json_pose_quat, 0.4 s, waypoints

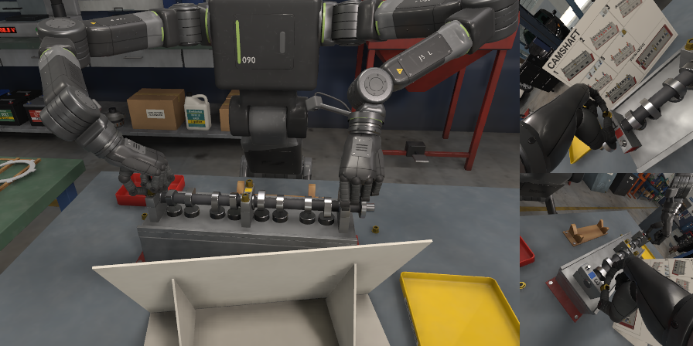R 476 -184 163, 0 -1 -100, -39 92 -1, 3, tips 18 33 107, 21 57 108, 7 45 62, -10 43 55, -22 42 51. L 472 208 162, -1 0 -100, -99 14 1, 3, tips 18 -33 107, 19 -57 108, 6 -45 63, -10 -43 56, -22 -42 51. Base. Camera 1078 128 582, -86 -13 -50, -13 99 -2
{"right": {"position": [0.476, -0.184, 0.163], "rotation": [0.000, -0.198, 0.980, -0.007], "gripper": 0.003, "thumb": [0.018, 0.033, 0.107], "index": [0.021, 0.057, 0.108], "middle": [0.007, 0.045, 0.062], "ring": [-0.010, 0.043, 0.055], "little": [-0.022, 0.042, 0.051]}, "left": {"position": [0.472, 0.208, 0.162], "rotation": [0.002, 0.656, -0.755, -0.003], "gripper": 0.003, "thumb": [0.018, -0.033, 0.107], "index": [0.019, -0.057, 0.108], "middle": [0.006, -0.045, 0.063], "ring": [-0.010, -0.043, 0.056], "little": [-0.022, -0.042, 0.051]}, "base": [0.000, 0.000, 0.000]}

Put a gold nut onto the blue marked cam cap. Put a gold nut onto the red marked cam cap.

{"right": {"position": [0.477, -0.187, 0.162], "rotation": [-0.001, 0.065, 0.998, 0.000], "gripper": 0.000, "thumb": [0.019, 0.040, 0.104], "index": [0.021, 0.048, 0.103], "middle": [0.007, 0.045, 0.063], "ring": [-0.011, 0.044, 0.055]}, "left": {"position": [0.474, 0.206, 0.161], "rotation": [0.004, 0.438, -0.899, 0.000], "gripper": 0.000, "thumb": [0.018, -0.040, 0.103], "index": [0.020, -0.048, 0.104], "middle": [0.007, -0.045, 0.063]}}
